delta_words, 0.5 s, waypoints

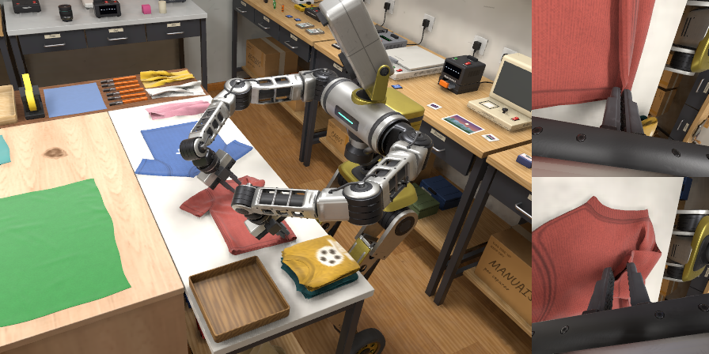R -53 868 1156, 55 79 27, 58 -60 55, 20. L 96 879 959, 53 79 32, 73 -61 31, 3. Base. Camera 1767, 3 58 81, 100 -5 0

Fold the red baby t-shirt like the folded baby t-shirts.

R left 5 up 22 near 3 tipnear 2 cw 3 tipleft 6 open 16 L open 3 B500500500
